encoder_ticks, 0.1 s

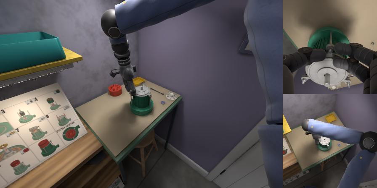R joints 130 17 -116 111 -73 29 166, 673 -36 160, 2 -14 -99, 98 19 -1, 12, tips 0 -18 159, 15 17 160, -15 17 160. Torso joints 524. Base. Head -8 36. Camera 142 -16 535, 80 -12 -59, -15 -99 0
3523,2245,726,3310,1212,2380,3941,12,0,-18,159,15,17,160,-15,17,160,524,0,0,2048,1952,2460

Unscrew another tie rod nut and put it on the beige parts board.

3523,2246,726,3310,1213,2380,3936,7,0,-14,159,15,13,160,-15,13,160,524,0,0,2048,1953,2460
